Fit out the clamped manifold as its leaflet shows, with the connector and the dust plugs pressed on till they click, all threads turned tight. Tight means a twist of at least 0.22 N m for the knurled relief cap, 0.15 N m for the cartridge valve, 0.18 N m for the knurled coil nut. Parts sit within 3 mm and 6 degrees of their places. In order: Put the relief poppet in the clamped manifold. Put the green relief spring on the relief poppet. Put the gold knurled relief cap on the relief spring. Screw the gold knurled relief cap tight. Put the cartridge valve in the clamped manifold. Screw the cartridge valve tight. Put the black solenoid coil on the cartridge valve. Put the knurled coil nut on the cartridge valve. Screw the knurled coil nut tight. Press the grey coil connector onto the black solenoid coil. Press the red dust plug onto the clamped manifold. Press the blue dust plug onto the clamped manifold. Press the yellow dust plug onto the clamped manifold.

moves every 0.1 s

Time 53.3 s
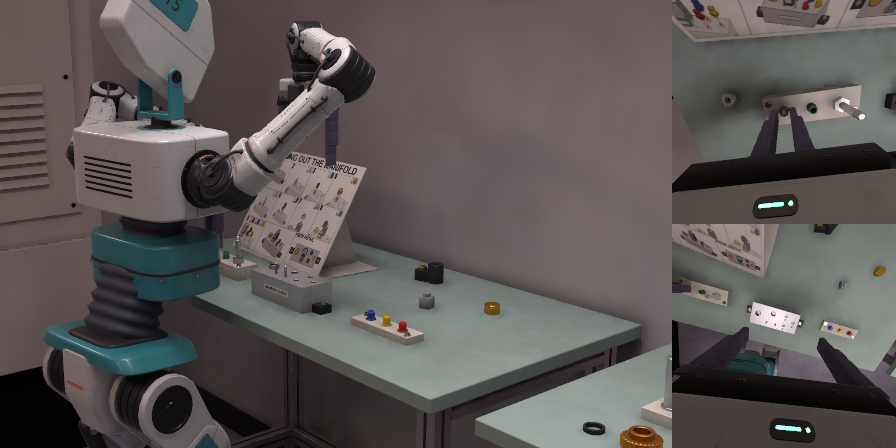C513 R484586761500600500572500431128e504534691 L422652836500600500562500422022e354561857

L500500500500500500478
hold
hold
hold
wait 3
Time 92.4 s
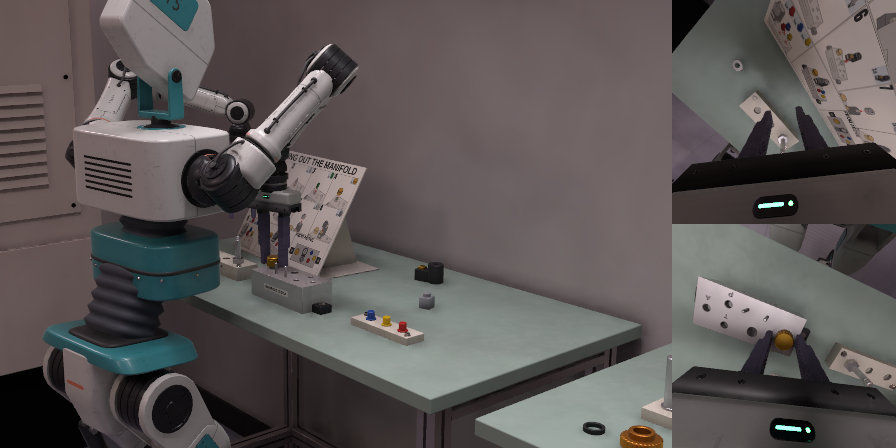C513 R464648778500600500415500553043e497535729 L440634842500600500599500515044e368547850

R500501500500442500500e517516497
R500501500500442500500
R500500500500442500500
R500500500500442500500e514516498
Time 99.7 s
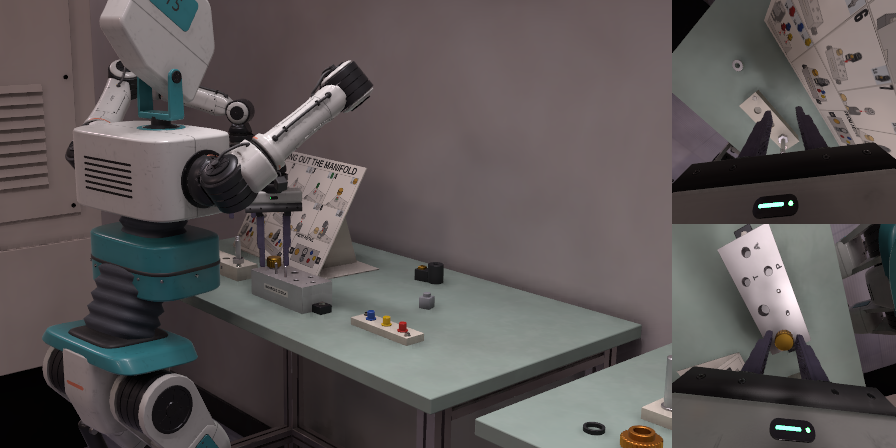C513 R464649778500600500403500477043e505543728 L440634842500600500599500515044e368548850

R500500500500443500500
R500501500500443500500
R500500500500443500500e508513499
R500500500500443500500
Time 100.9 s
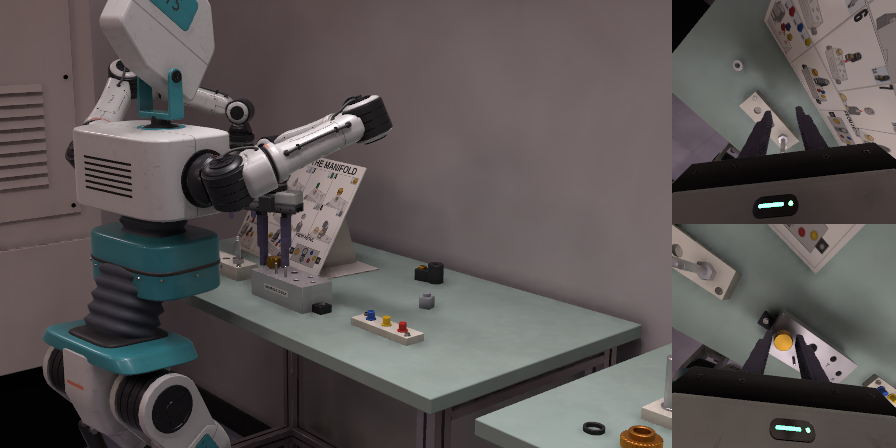C513 R464649778500600500595500468043e515560727 L440634842500600500599500515044e368547850

R500500500500467500460
R500500500500488500460
R500500500500498499463
R501500500500504499500e497495501
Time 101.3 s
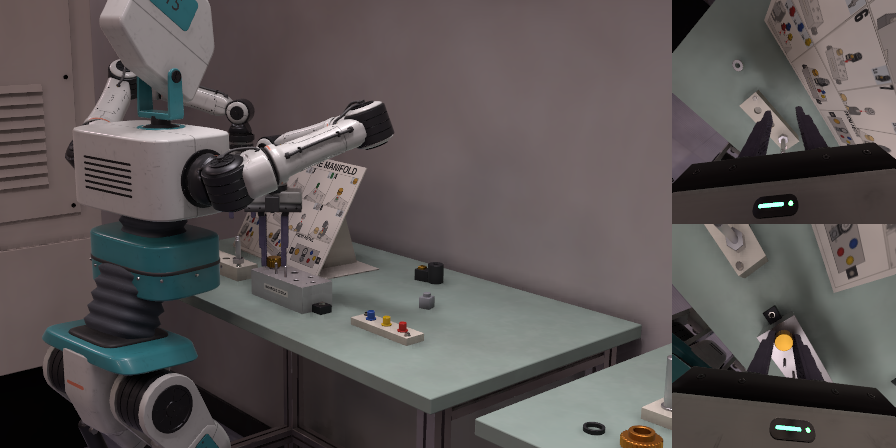C513 R464649778500600500600500498033e516562727 L440634842500600500599500515044e368548850

R501500500500525500500e495491501
R501500500500547500500
R501500500500557499500
R501500500499559500500e495490501
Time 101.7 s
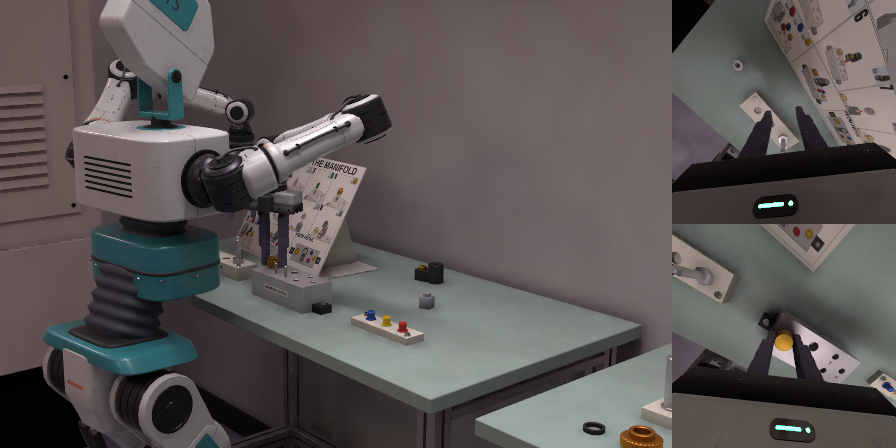C513 R464649778500600500583500444033e514558727 L440634842500600500599500515044e368548850

R501500500500559500500
R501500500500559499500
R501500500500559499500e493487502
R500500500500559500500
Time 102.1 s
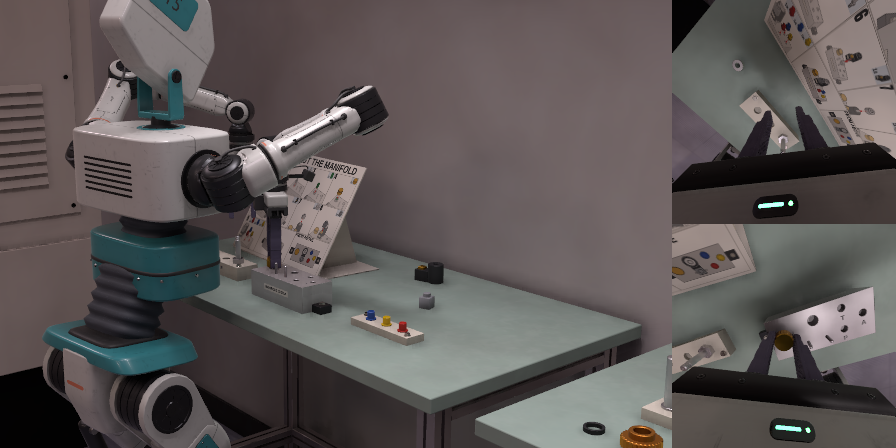C513 R464649778500600500509500400033e512554727 L440634842500600500599500515044e368548850

R500500500500559500500e491485501
R500500500500559500500
R500500500500559500500
R501500500499558500500e489485502
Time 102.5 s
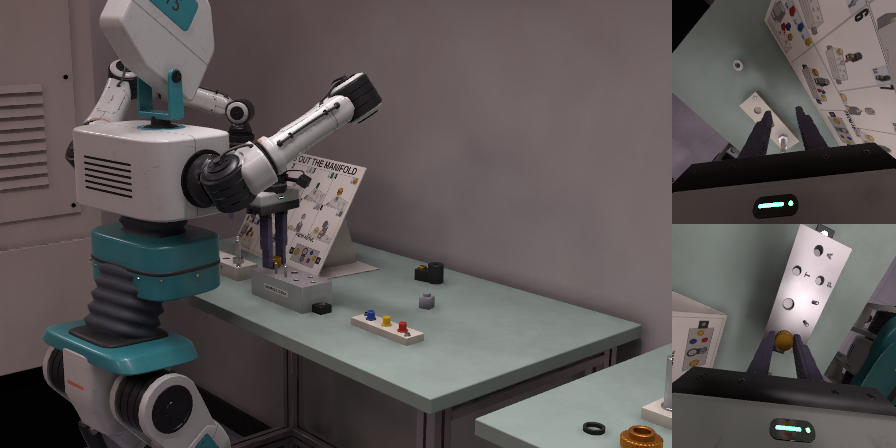C513 R464649778500600500428500430033e509548728 L440634842500600500599500515044e368548850

R501500500500558500500
R501500501500558500500
R501500501500559500500e486484502
R501500501500559500500
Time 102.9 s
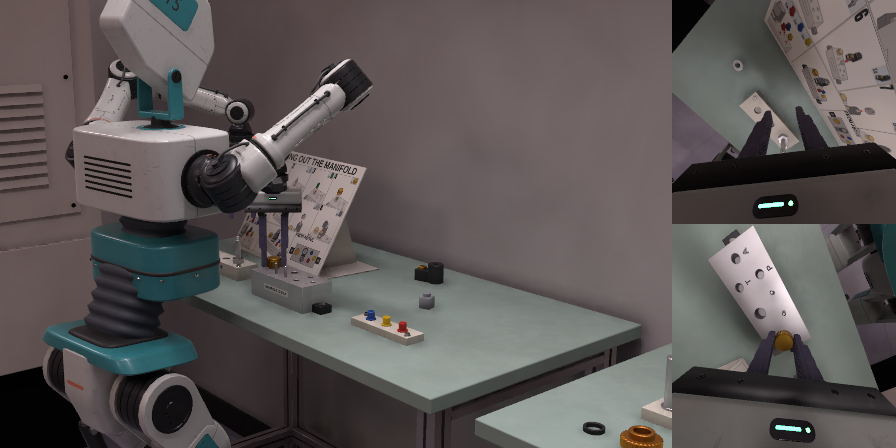C513 R464649778500600500401500511033e503541728 L440634842500600500599500515044e368548850

R501500501500558500500
R501500501500558500500e480482503
R501500501500559500500
R501500500500559499500
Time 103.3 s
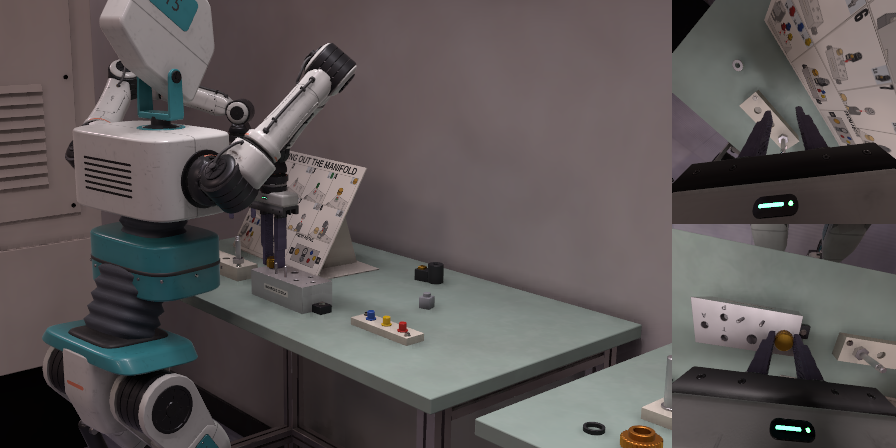C513 R464649778499600500445500584033e495533730 L440634842500600500599500515044e368548850

R501500500500558499500
R501500500500558500500
R501500500499559500500
R501500500499559499500
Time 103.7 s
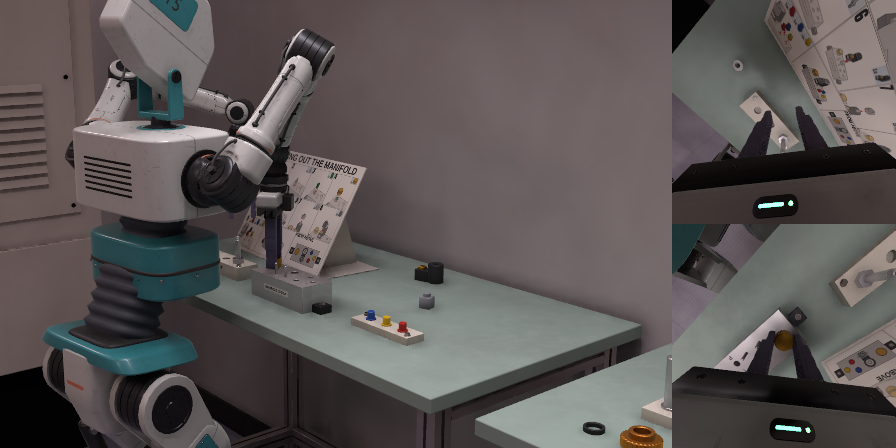C513 R464649778499600500530500596033e485526731 L440634842500600500599500515044e368548850

R501500500499558499500
R501500500499554499500
R501500500499534499500
R501500500500512500500
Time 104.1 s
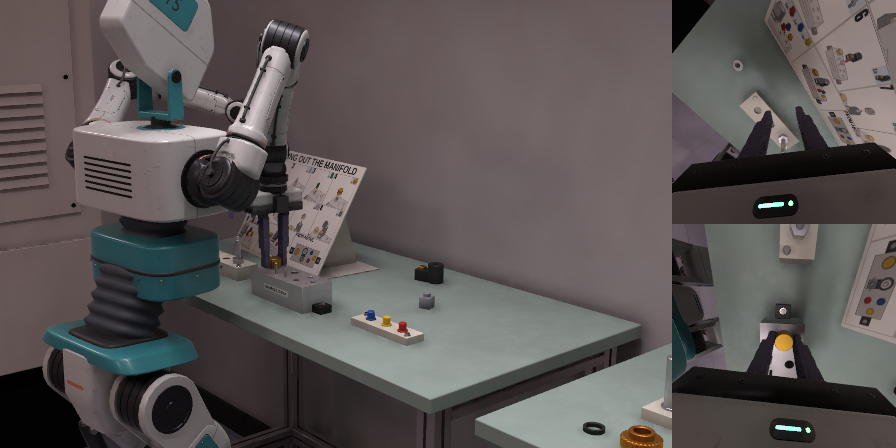C513 R464649778500600500586500552033e473522734 L440634842500600500599500515044e368548850

R501500500500502500500
hold
R501500500500499500510
hold
hold
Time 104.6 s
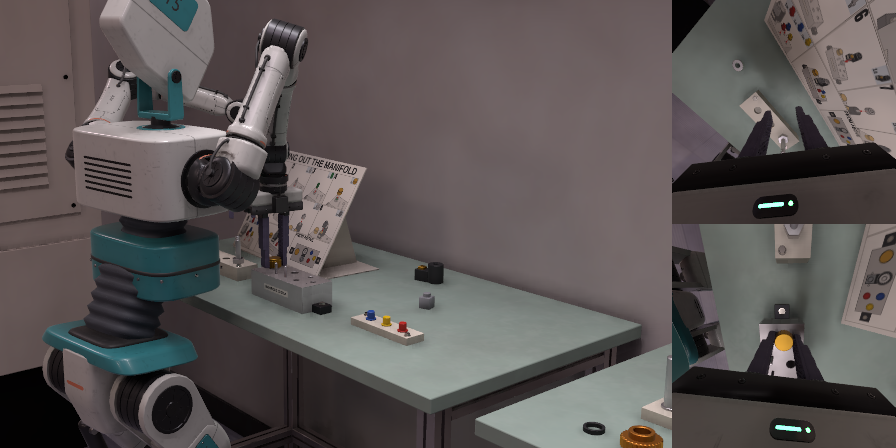C513 R464649778500600500587500550033e473522734 L440634842500600500599500515044e368548850

hold
hold
hold
R500500500500496500500
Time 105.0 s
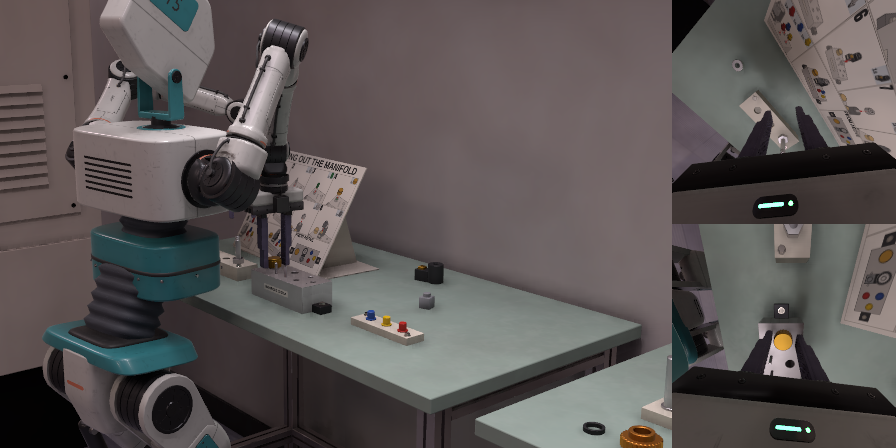C513 R464649778500600500587500550043e473522734 L440634842500600500599500515044e368548850

R500500499500475500500
R499500499500453500500
R499501500500444500500
R500501500500443500500
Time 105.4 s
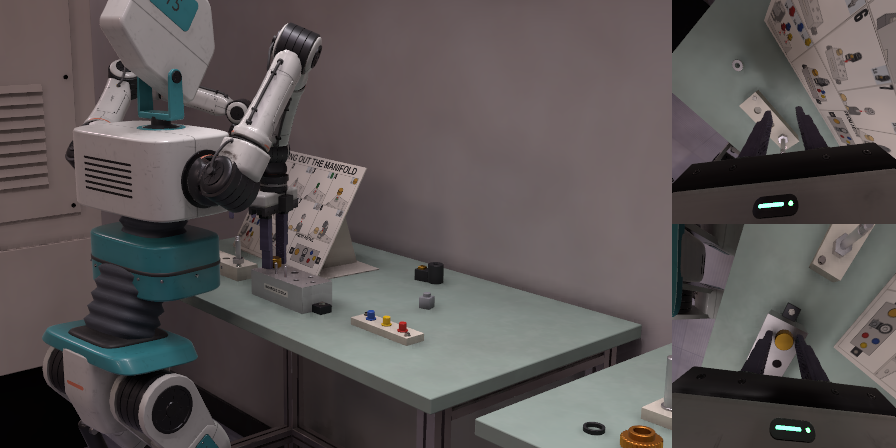C513 R464649778500600500545500589043e481525732 L440634842500600500599500515044e368548850

R500500500500442500500
R500500500500442500500
R501500500500442500500
R500500500500442500500
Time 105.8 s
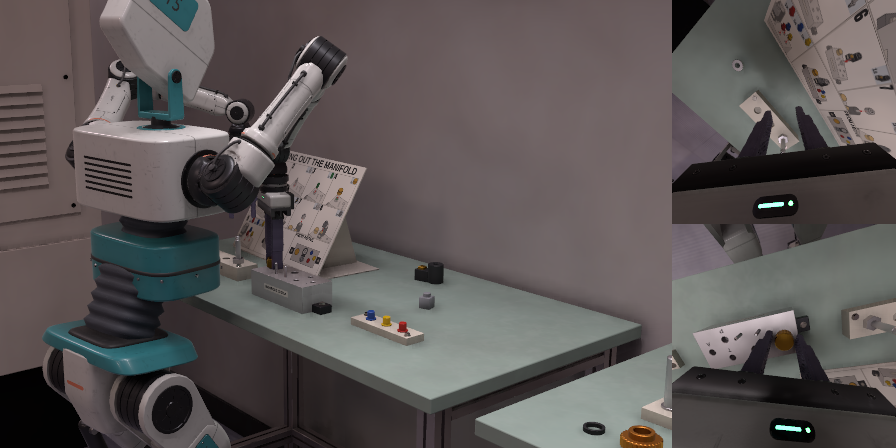C513 R464649778500600500460500592043e493532730 L440634842500600500599500515044e368548850

R500500500500442500500
R500500500500443500500
R500500500500443500500
R500500500500442500500
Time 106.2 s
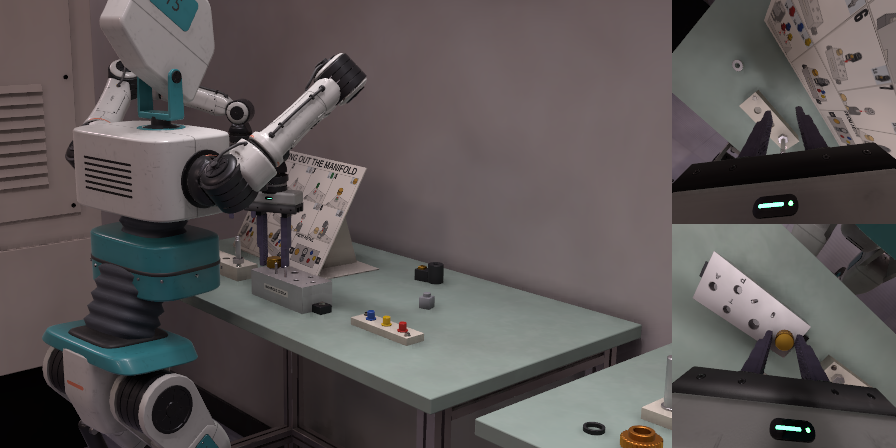C513 R464649778500600500404500528043e502540729 L440634842500600500599500515044e368548850

R500500500500442501500e513515498
R500500500500442501500
R500500500500442500500
R500501500500442500500e510514500
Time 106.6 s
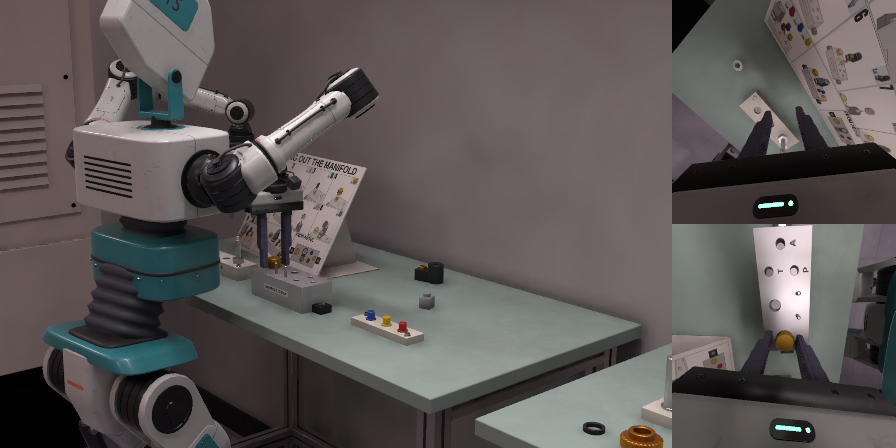C513 R464649778500600500417500444043e508547728 L440634842500600500599500515044e368548850

R500501500500442500500
R499500500500442500500
R500500500500442500500e507512499
R500500500500442500500
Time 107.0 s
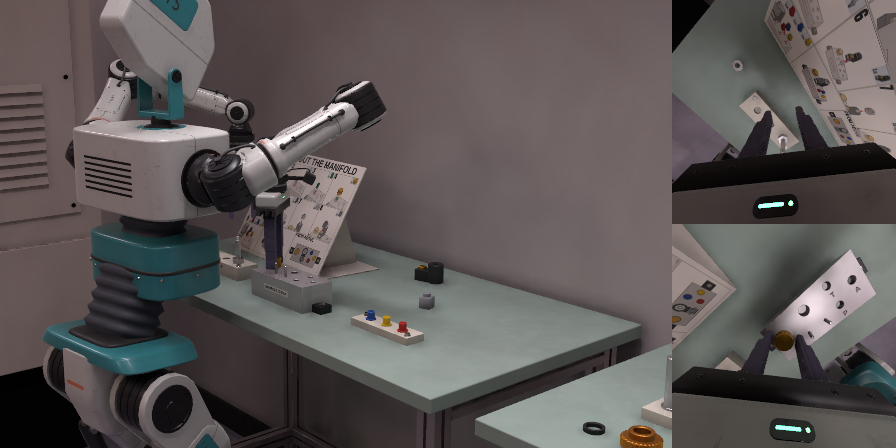C513 R464649778500600500490500401043e512553728 L440634842500600500599500515044e368548850

R500500500500442500500
R500500500499442500500e505510500
R500500500499442500500
R499500500500442500500e504509500
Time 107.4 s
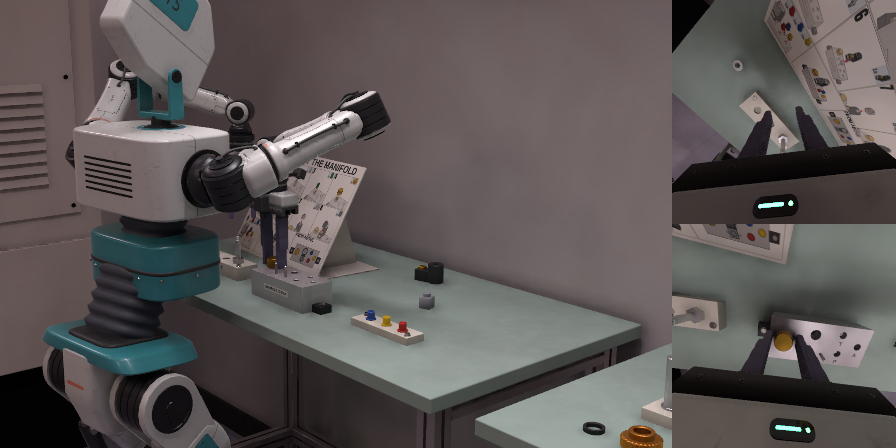C513 R464649778500600500570500428043e514558728 L440634842500600500599500515044e368548850

R500501500500442500500
R500500500500446500460
R500500500500466500460
R500500500500488500460
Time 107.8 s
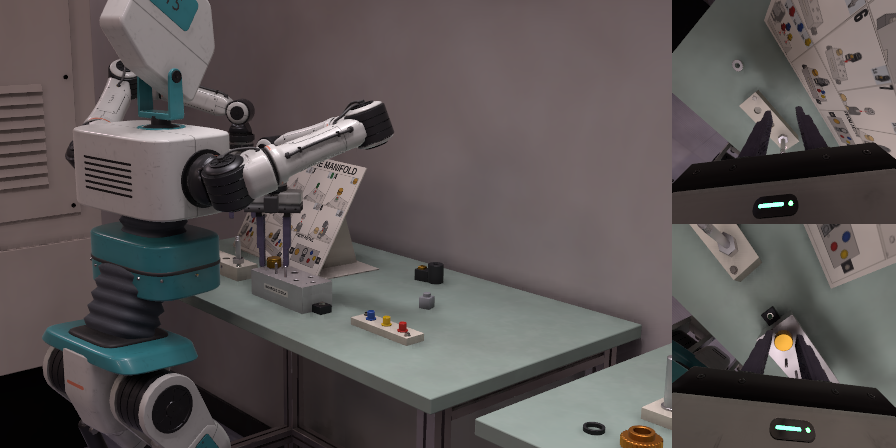C513 R464649778500600500600500493043e516562727 L440634842500600500599500515044e368548850

hold
R500500500500500500460
R501500500500500500490
R501500500500504500490e498495500
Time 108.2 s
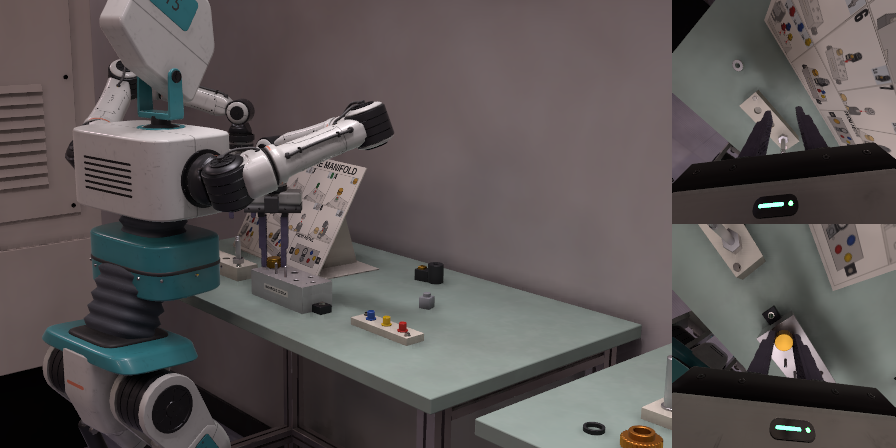C513 R464649778500600500600500495033e516562727 L440634842500600500599500515044e368548850

R501500500500525500490e496491500
R501500500500547500500
R501500500500557500500
R501500500500558500500e495490501
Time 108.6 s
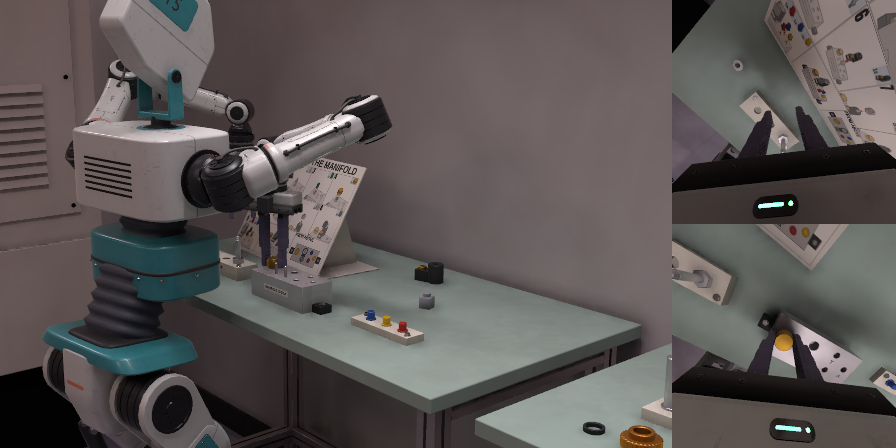C513 R464649778500600500581500441033e515559727 L440634842500600500599500515044e368548850

R501500500500559500500
R501500500500559500500
R501500500500559500500e493488501
R501500500500559500500
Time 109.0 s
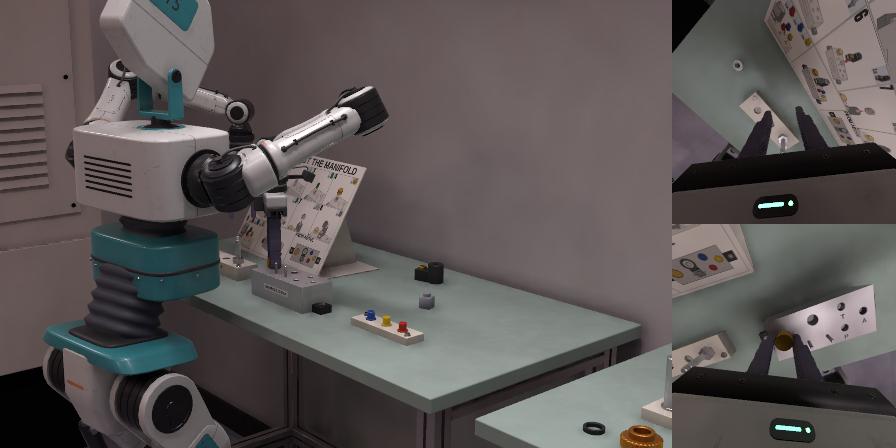C513 R464649778500600500507500400033e512554728 L440634842500600500599500515044e368548850

R501500500500559500500e492487501
R501500500500559500500
R501500500500559500500e491486501
R501500500500559500500
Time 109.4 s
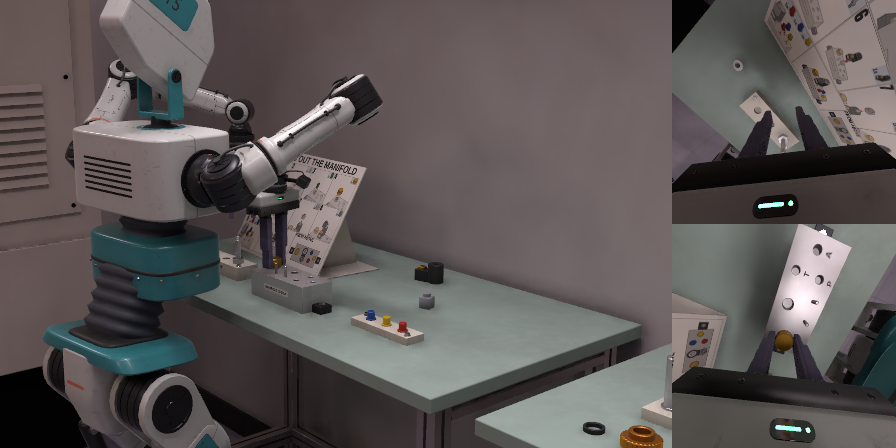C513 R464649778500600500427500431033e509548728 L440634842500600500599500515044e368548850

R501500500500559500500e489485501
R501500500500559500500
R501500500500559500500e486483502
R501500500500559500500
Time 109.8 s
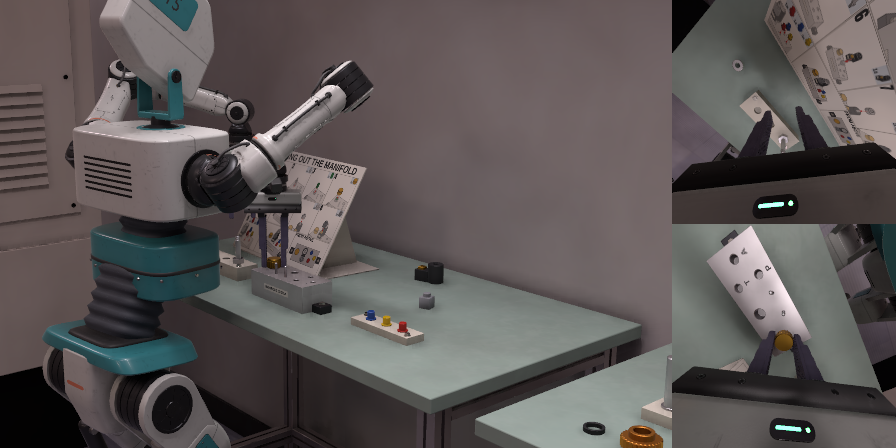C513 R464649778500600500401500512033e504542729 L440634842500600500599500515044e368548850

R501500500500559500500
R501500500500559500500e481482502
R501500500500559500500
R501500500500559500500
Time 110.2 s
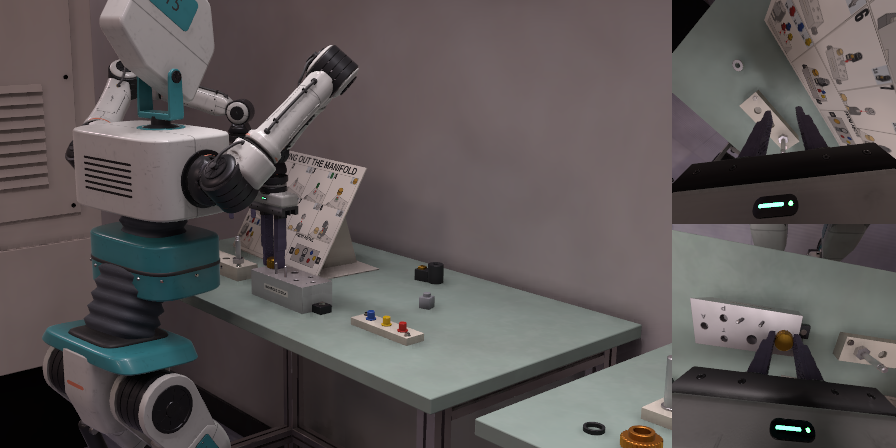C513 R464649778500600500446500584033e496534730 L440634842500600500599500515044e368548850

R501500500500559500500
R501500500500559500500
R501500500500559499500
R501500500499558499500
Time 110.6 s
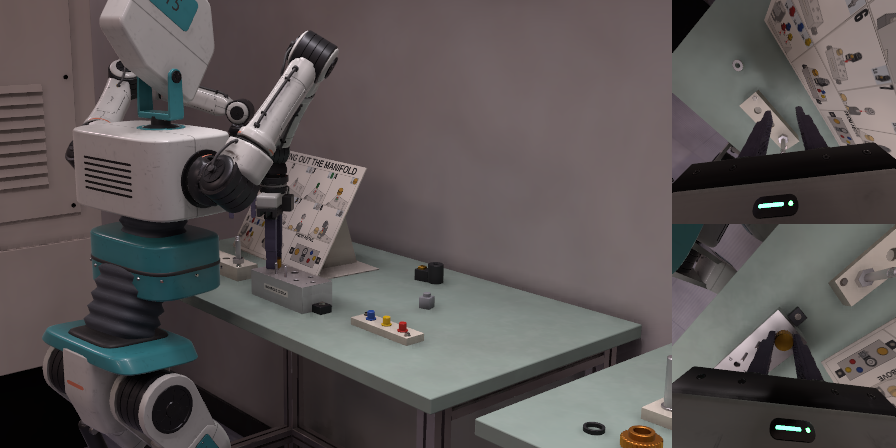C513 R464649778499600500530500595033e486527731 L440634842500600500599500515044e368548850

R501500500499558499500
R501500500499555499500
R501500500500534500500
R501500500500512500500
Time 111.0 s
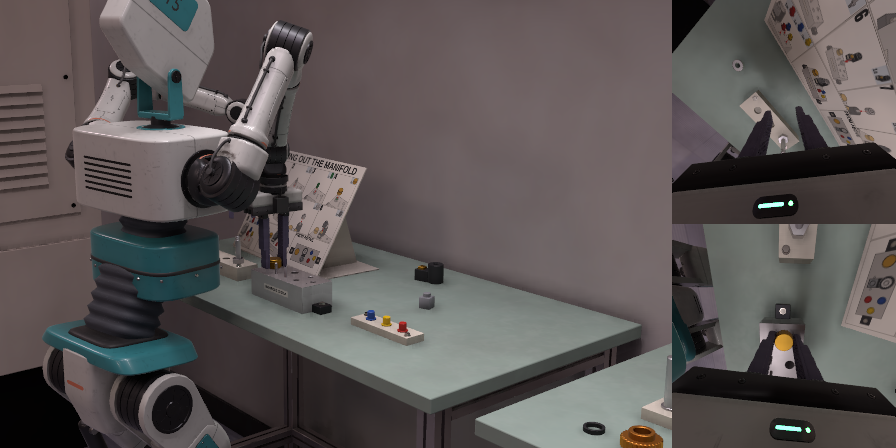C513 R464649778500600500586500551033e475522734 L440634842500600500599500515044e368548850

hold
hold
R501500500500500500510
hold
hold
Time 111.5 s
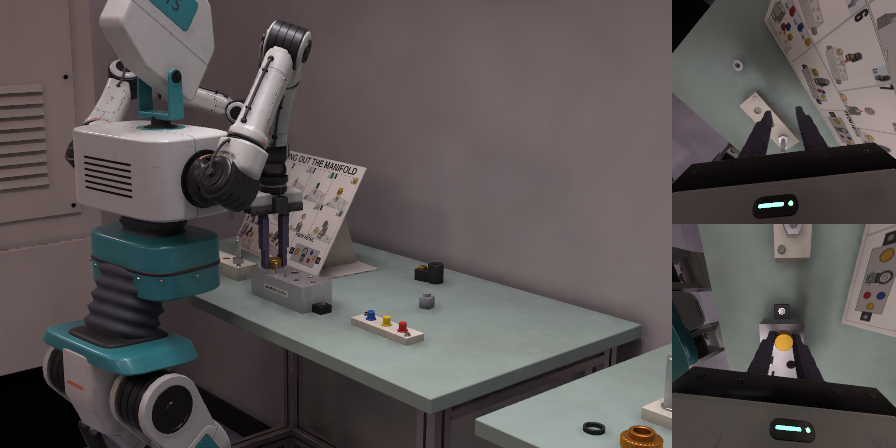C513 R464649778500600500587500549036e475522734 L440634842500600500599500515044e368548850

hold
hold
hold
R500500500500496500500
R500500500500476500500
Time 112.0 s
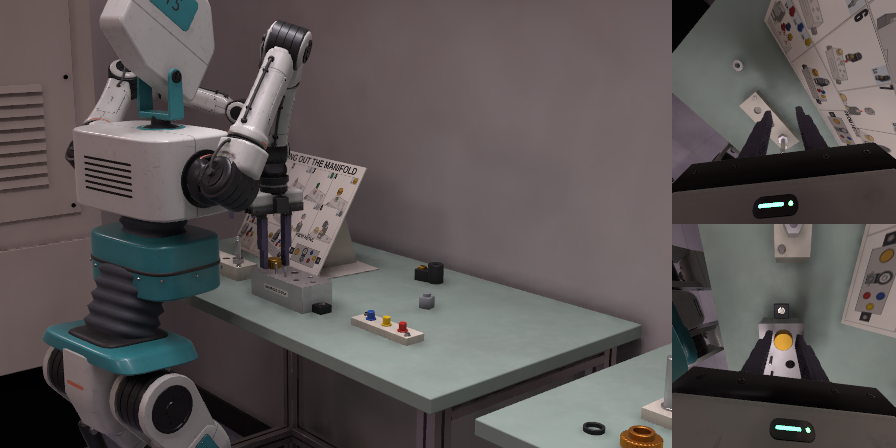C513 R464649778500600500586500551043e475522733 L440634842500600500599500515044e368548850

R500500500500456500500
R500500500500447500500
R500500500500445500500
R500500500500445500500
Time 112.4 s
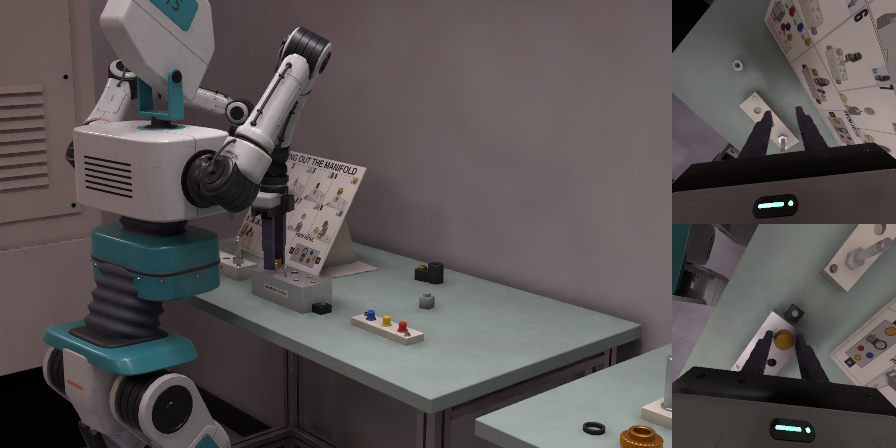C513 R464649778500600500529500596043e486527732 L440634842500600500599500515044e368548850

R500500500500445500500
R500500500500445500500
R500500500500445500500
R500500500500445500500
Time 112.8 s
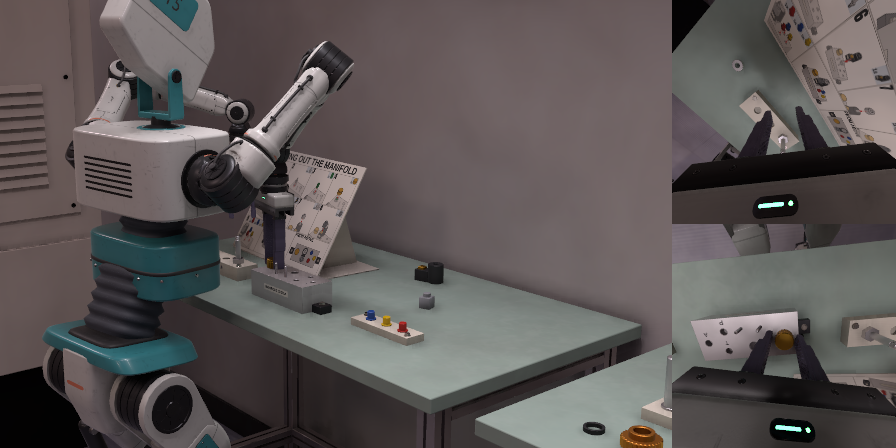C513 R464649778500600500449500586043e496534730 L440634842500600500599500515044e368548850

R500501500500445500500
R500501500500445500500
R500500500500445500500e514515498
R500500500500445501500
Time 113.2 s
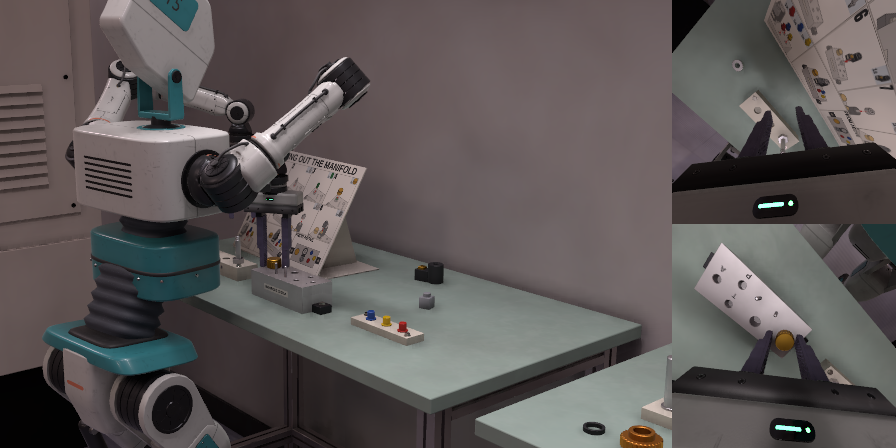C513 R464649778500600500402501520043e504542729 L440634842500600500599500515044e368548850

R499500500500445501500
R500500500500445500500e510513499
R500500500500445500500
R500500500500445500500
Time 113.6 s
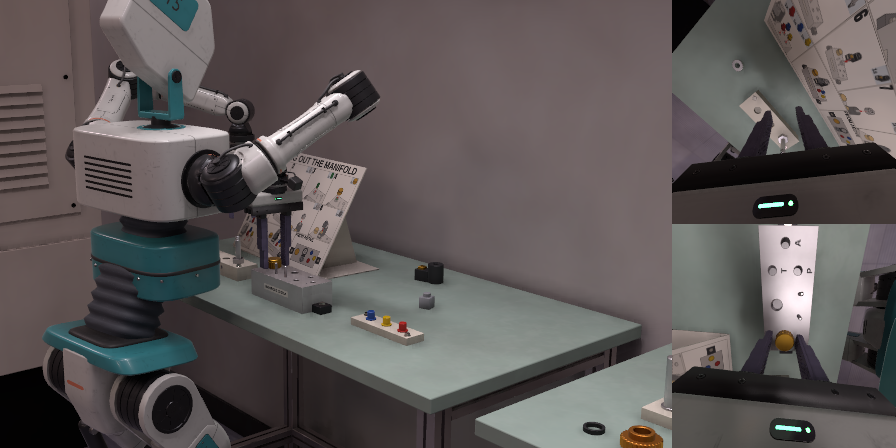C513 R464649778500600500420500441043e509548728 L440634842500600500599500515044e368548850

R500500500500445500500e507511499
R500500500500445500500
R499500500500445500500
R500501500500445500500e506511500
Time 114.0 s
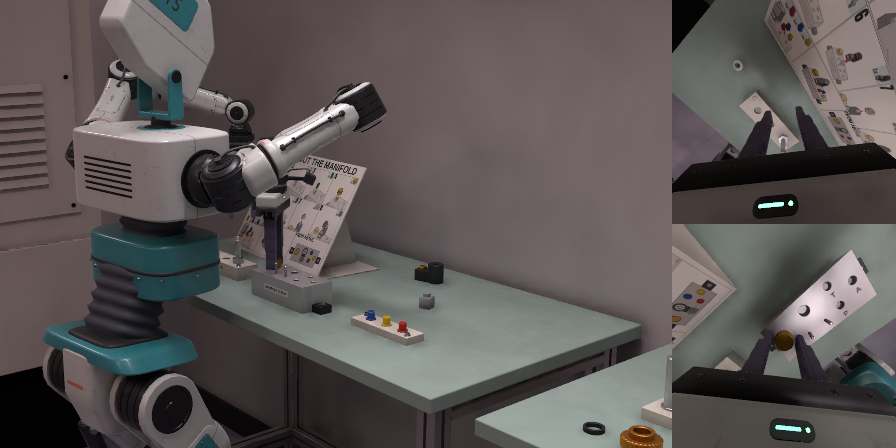C513 R464649778500600500490500401043e512554728 L440634842500600500599500515044e368548850

R500501500499445500500
R500500500499445500500
R500500500500449500460e504508499
R500500500500468500460
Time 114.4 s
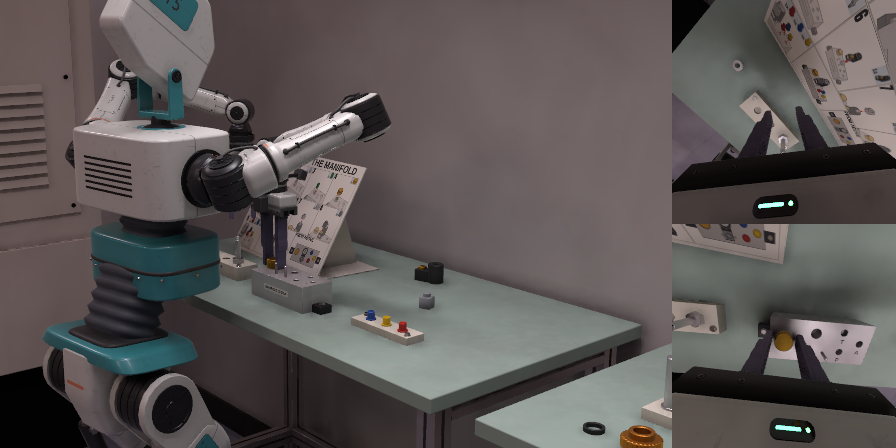C513 R464649778500600500565500424043e514558728 L440634842500600500599500515044e368548850

R500500500500488500460
hold
R500500500500500500460
R500500500500501500490
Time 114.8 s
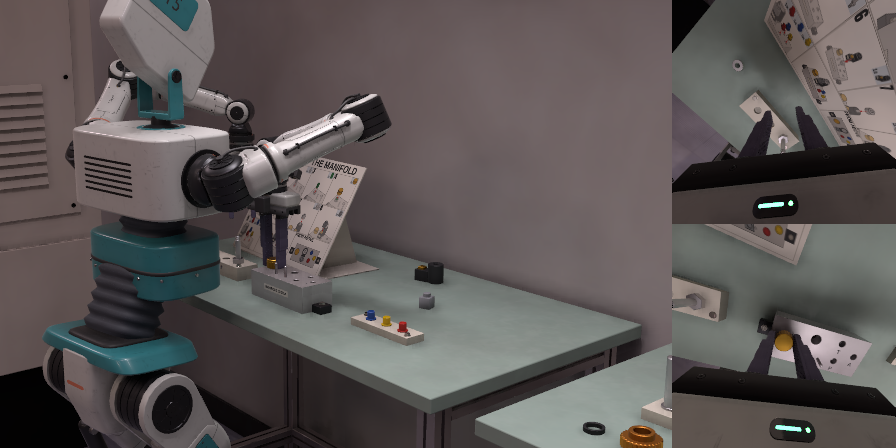C513 R464649778500600500573500431033e514558728 L440634842500600500599500515044e368548850

R500500500500505500490
R500500500500524500490
R500500500500546500500e496491500
R500500500500556500500
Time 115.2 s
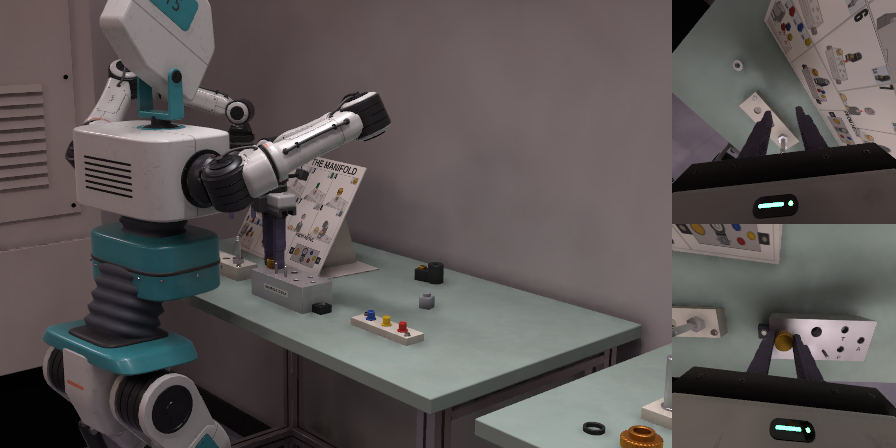C513 R464649778500600500544500410033e514557728 L440634842500600500599500515044e368548850

R500500500500558500500e494488500
R500500500500558500500
R500500500500558500500
R500500500500558500500e492486501
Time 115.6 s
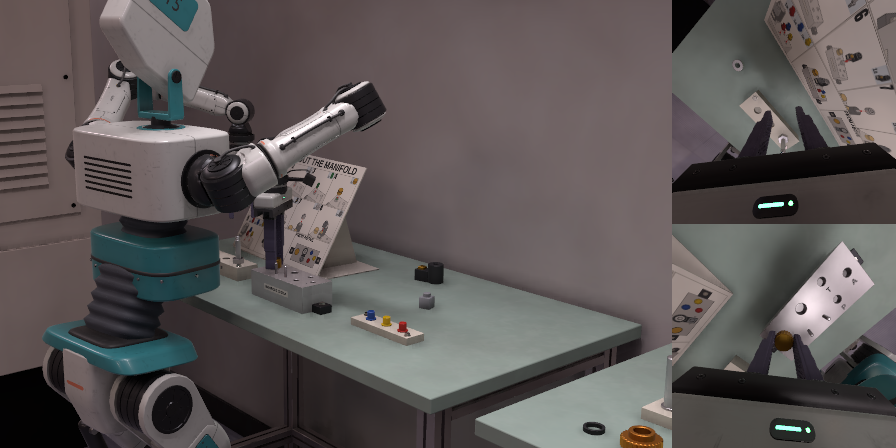C513 R464650778500600500459500409033e511552728 L440634842500600500599500515044e368548850

R500500501500558500500
R500500501500559500500
R500500501500559500500e489485502
R500500501500558500500
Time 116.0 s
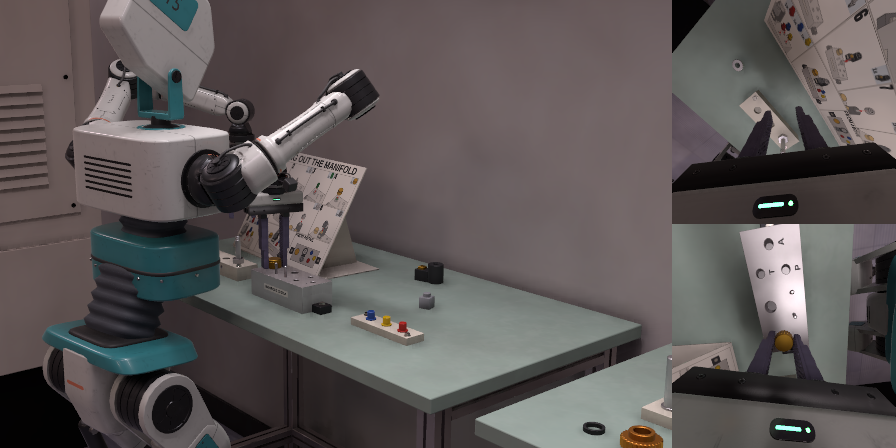C513 R464650778500600500404500474033e507545728 L440634842500600500599500515044e368548850

R501500501500558500500
R501500501500558500500e485483502
R501500501500558500500
R501500501500558500500
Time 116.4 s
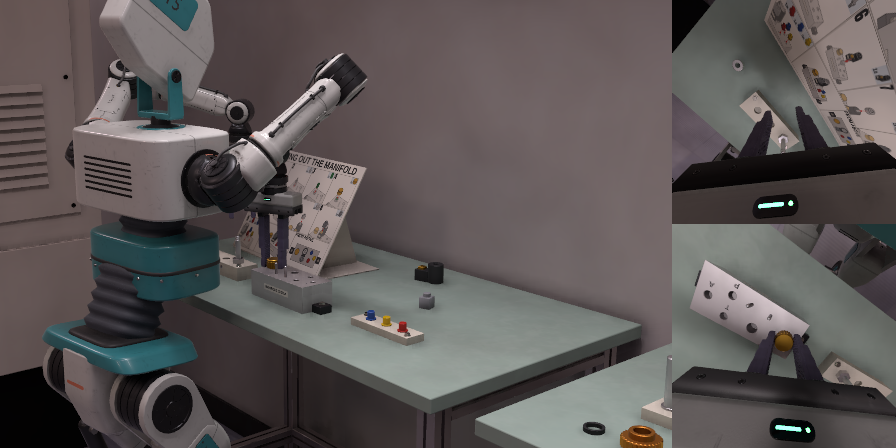C513 R464650778500600500417500556033e501538729 L440634842500600500599500515044e368548850

R501500501500555500500
R501500500500535499500
R500500500500514499500
hold
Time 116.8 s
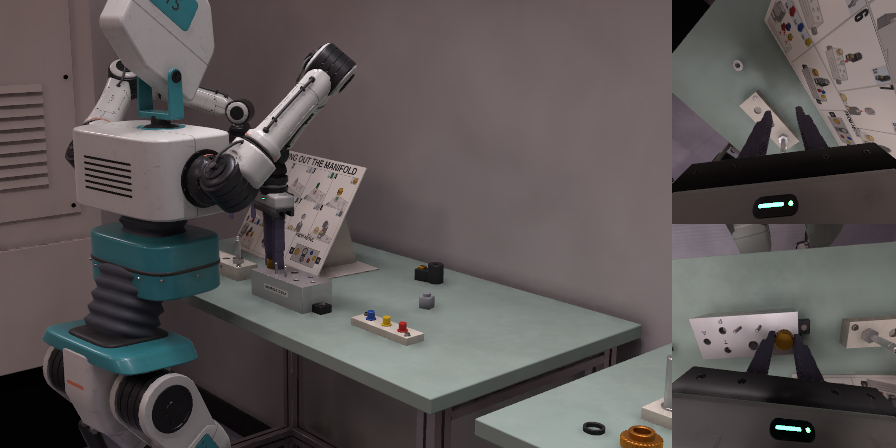C513 R464650778501600500456500590033e496534730 L440634842500600500599500515044e368548850

hold
R500500500500501500510
hold
hold
hold
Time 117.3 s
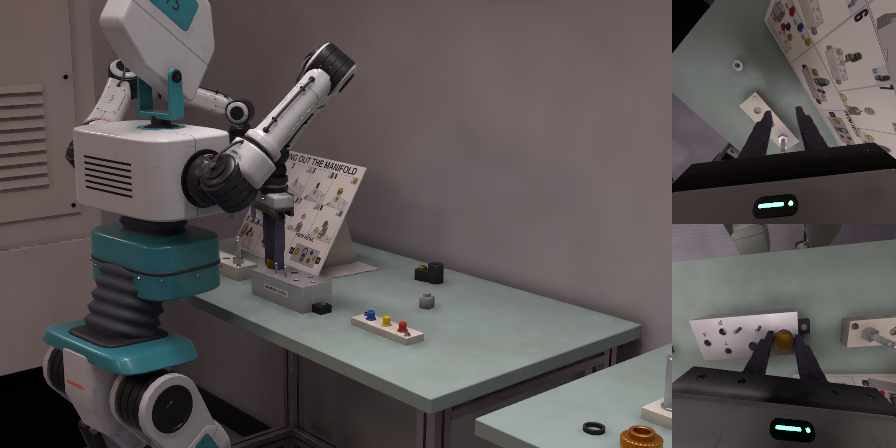C513 R464650778500600500457500590043e496534730 L440634842500600500599500515044e368548850

hold
hold
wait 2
R500484500500499500500 L500504487
R503469501500498500515 L500508473
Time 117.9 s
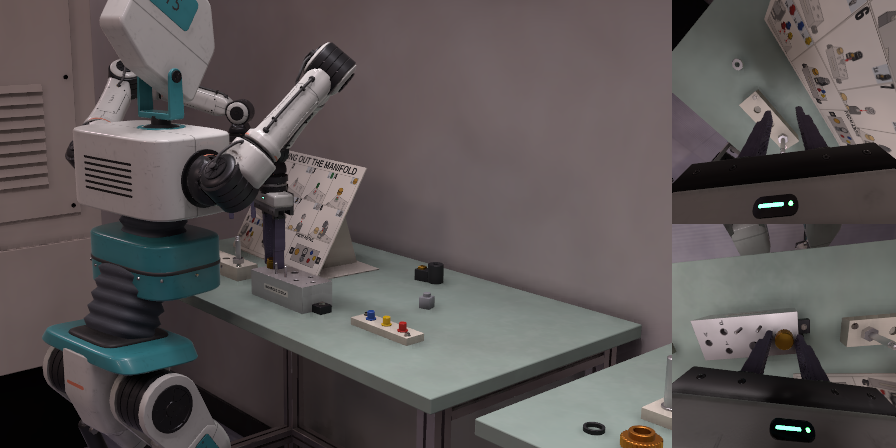C513 R464647778500600500457500590043e496533729 L440635840500600500599500515044e369547850

R516467503500491500500 L500510462
R530475506499482501500 L501511457
R542486510499474501500 L501514456
R550496512500470500500e523521487 L500517459e520494491
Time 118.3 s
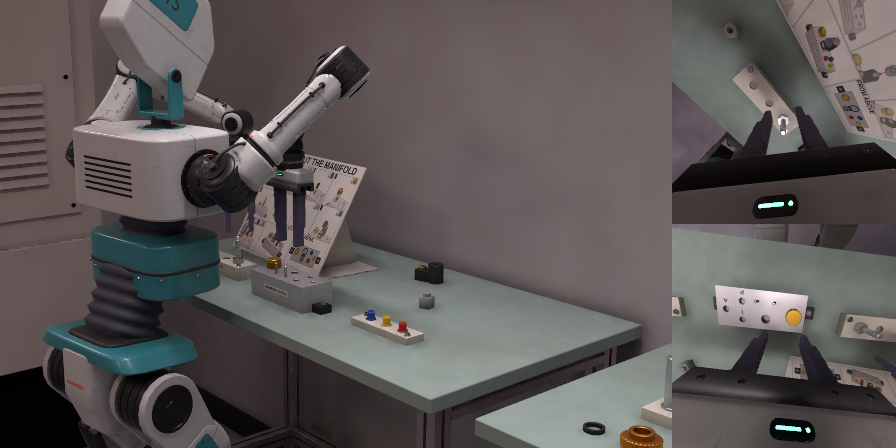C513 R476636781499600500436500577058e504537719 L440640823500600501599500515044e375545848

R553500513500468499500e520522491 L499520473
R553501512500467499500e518522493 L499520487
R553501513500467499500e516522496 L500515496
R554500513500467499500e513521499 L500508499
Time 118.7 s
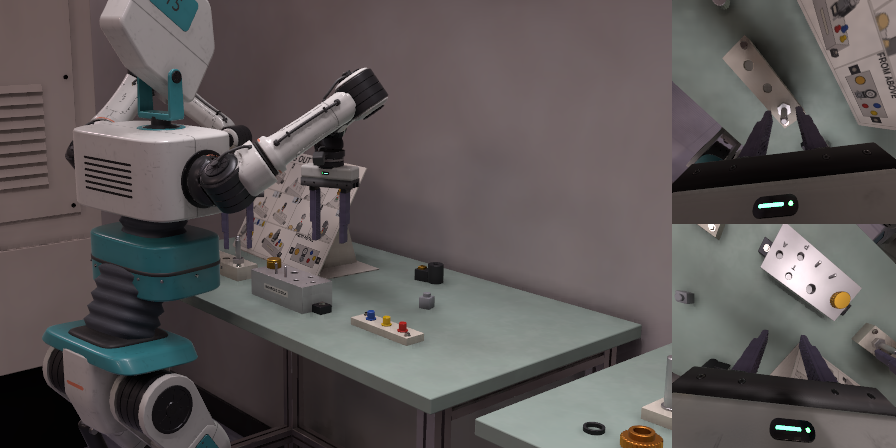C513 R499636786500600500408500538058e512547715 L440648815500600500599500515044e381545846

R553500513500467500500e511519502 L501503500
R553500513501467500500
R553501513501467499500 L500501501
R553501513500467499500
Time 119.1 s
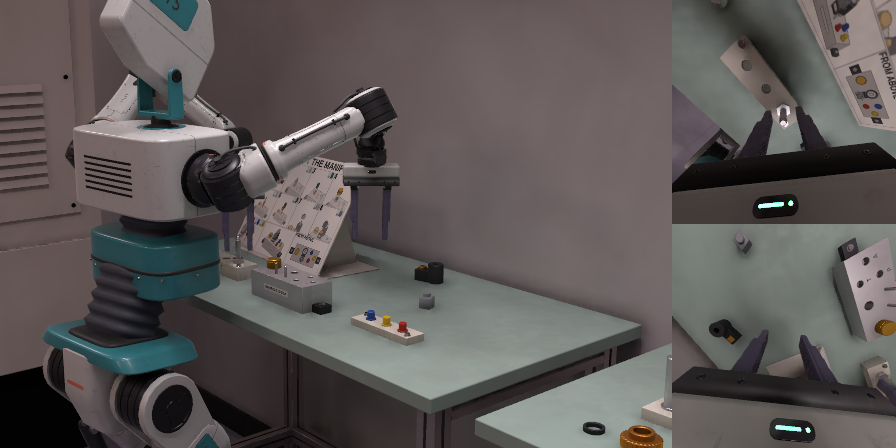C513 R522636791499600500400499490058e517555717 L440649815500600500599500515044e382546846

R553500513500467499500
R552500514501467499500
R550500513501468499500
R548501512501470499500
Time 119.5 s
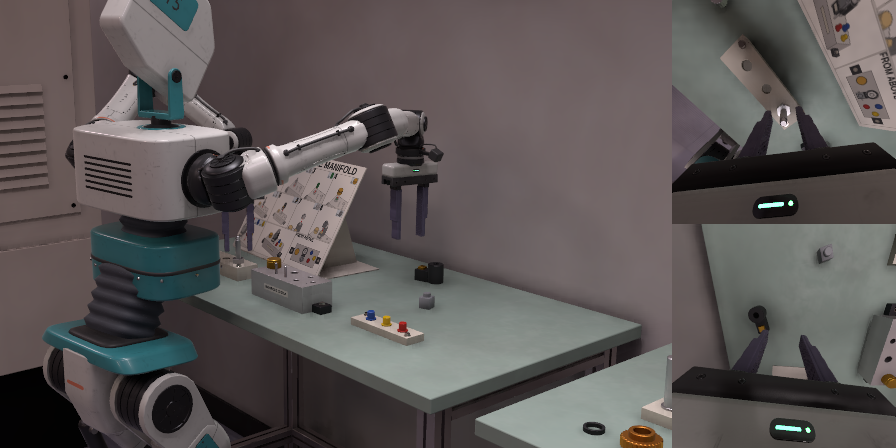C513 R545636795499600500417499445058e517564726 L440649815500600500599500515044e382546846

R541511511501475499500
R533524510500479499500
R521531507500486498500
R509531505500494498500
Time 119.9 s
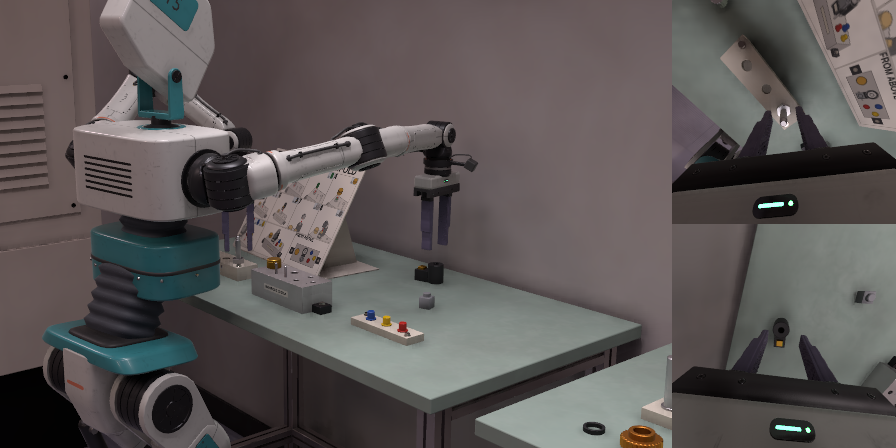C513 R559645798499600499437499422058e513576740 L440649815500600500599500515044e382546846

R503520503
R501508502
hold
hold
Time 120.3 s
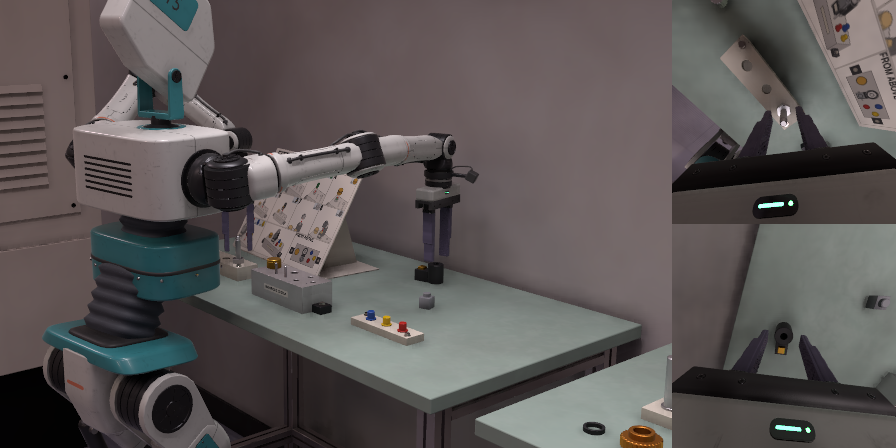C513 R560650799500600499438499421058e513579741 L440649815500600500599500515044e382546846

L500505499
L500512499500499500500
L500517500
L500517500
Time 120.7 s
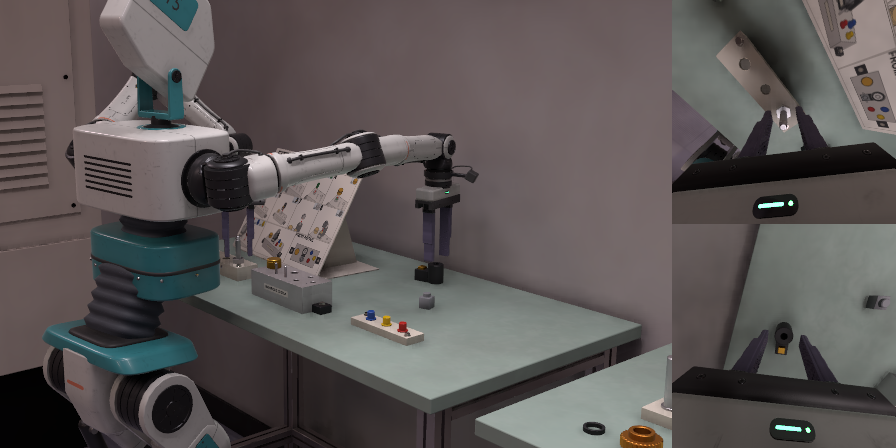C513 R560650799500600500438500421058e513579741 L440654815500600500599500516044e384548847

L500511500
hold
hold
L500499500500500500460
L500500500500500500460
